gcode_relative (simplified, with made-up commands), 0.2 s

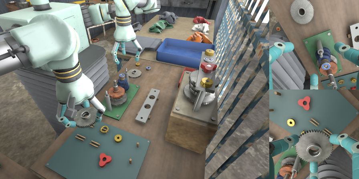R 373 -270 149, 1 0 -100, -100 -9 -1, 68, tips 0 -41 146, 36 21 146, -37 21 146. L 352 76 168, 0 0 -100, 99 12 0, 88, tips 0 52 146, 45 -26 146, -45 -26 146. Base. Camera 620 -465 494, -29 69 -66, 93 37 -2

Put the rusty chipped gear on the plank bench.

T1 G91 G1 X-12.2 Y1.7 Z0.9 A-0.2 B0.0 C1.0 S53.1
T2 G91 G1 X2.4 Y-44.8 Z1.0 A0.0 B0.0 C0.0 S87.7
